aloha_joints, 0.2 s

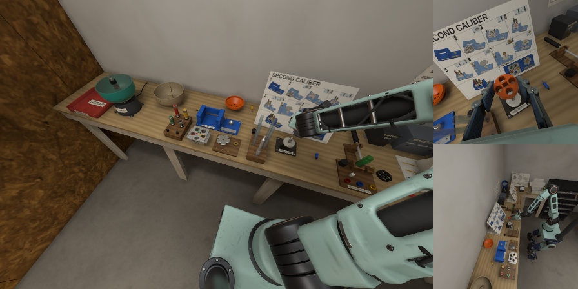R joints 57 25 62 139 -127 37 -51, 535 -64 190, 71 -21 -67, -29 -96 0, 58. Torso joints 353. Base. Camera -13 157 678, 54 18 -82, 32 -95 0
[0.991, 0.433, 1.084, 2.433, -2.217, 0.645, -0.887, 0.42, 0.353, 0.000, 0.000, 0.000]

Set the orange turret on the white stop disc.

[0.893, 0.609, 1.000, 2.445, -2.322, 0.834, -0.809, 0.35, 0.353, 0.000, 0.000, 0.000]
